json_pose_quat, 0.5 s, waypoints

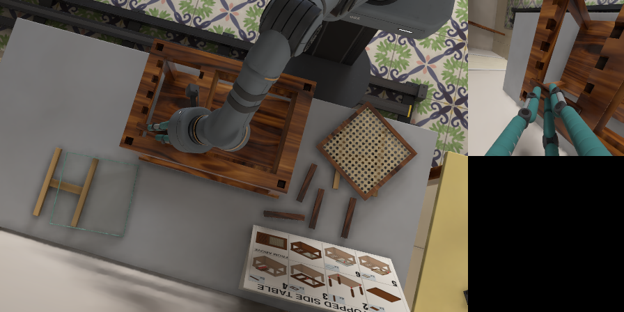R 564 -424 267, 0 -62 -79, -86 40 -31, 21. Base. Camera 735 -178 1350, -15 -4 -99, -27 96 0
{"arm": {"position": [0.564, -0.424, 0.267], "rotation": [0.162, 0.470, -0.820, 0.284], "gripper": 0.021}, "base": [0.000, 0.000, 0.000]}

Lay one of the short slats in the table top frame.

{"arm": {"position": [0.563, -0.425, 0.267], "gripper": 0.036}}
